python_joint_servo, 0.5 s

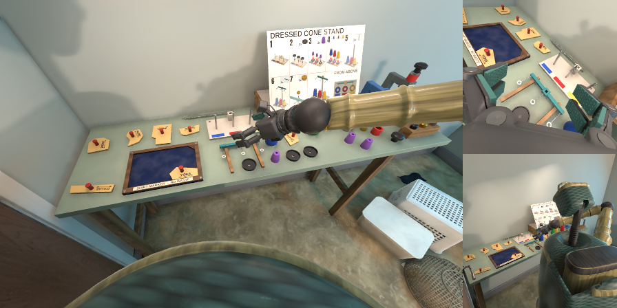R joints 122 45 58 133 61 22 50, 613 35 945, 37 71 -60, 88 -47 0, 111. Torso joints 513. Camera 128 12 1360, 66 10 -74, 15 -99 0
arm.servo_j([2.127, 0.779, 1.006, 2.322, 1.056, 0.389, 0.864])
arm.gripper.move(0.111)
torso.move(0.513)

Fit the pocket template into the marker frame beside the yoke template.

arm.servo_j([2.137, 0.961, 0.997, 2.329, 0.954, 0.581, 1.023])
